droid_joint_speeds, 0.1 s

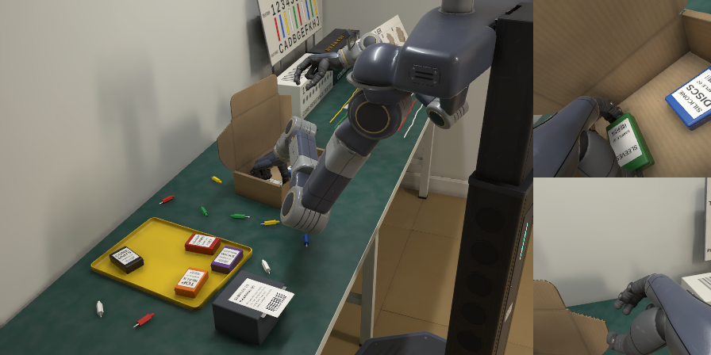R joints 59 41 -45 88 71 -62 14, 589 -256 237, 24 72 -65, 97 -16 18, 32, tips 15 23 125, 24 70 126, 6 70 125, -10 40 66, -22 39 59. L joints 13 32 -64 83 -1 -75 55, 516 15 20, -1 0 -100, -100 -4 0, 73, tips 15 -3 124, 24 -91 125, 6 -91 125, -10 -43 56, -22 -42 51. Torso joints 593. Base. Camera -379 1111 858, 56 -67 -50, -79 -62 -5

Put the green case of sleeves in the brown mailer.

[0.00, 0.00, 0.00, 0.00, 0.00, 0.00, 0.00, 0.67, 0.000, 0.000, 0.000, 0.000, 0.000, 0.000, 0.000, 0.000, 0.000, 0.000, 0.000, 0.000, 0.000, 0.000, 0.000, -0.03, 0.02, 0.02, 0.03, 0.01, -0.05, 0.01, 0.40, -0.020, 0.110, 0.000, 0.010, -0.050, -0.010, 0.010, -0.050, 0.000, 0.000, 0.000, 0.000, 0.000, 0.000, 0.000, 0.000, 0.000, 0.000, 0.00]
